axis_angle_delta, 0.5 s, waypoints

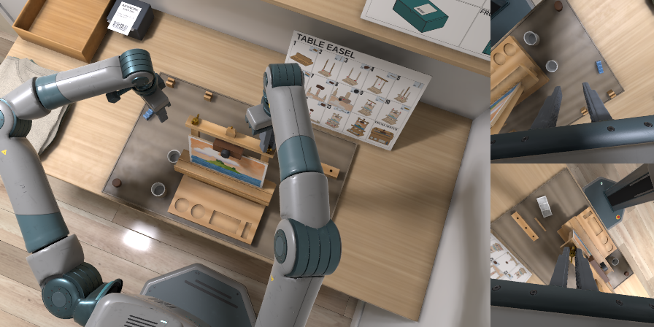R 593 -27 356, -21 -1 -98, -74 65 15, 13. L 589 313 236, 0 0 -100, 41 91 0, 44. Camera 235 -135 1455, 25 12 -96, 43 -90 0

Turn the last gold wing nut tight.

right position: 0.0 -0.1 0.1; rotation: -0.16 0.61 0.78 0.1; gripper: 4.4
left position: 0.0 0.0 0.0
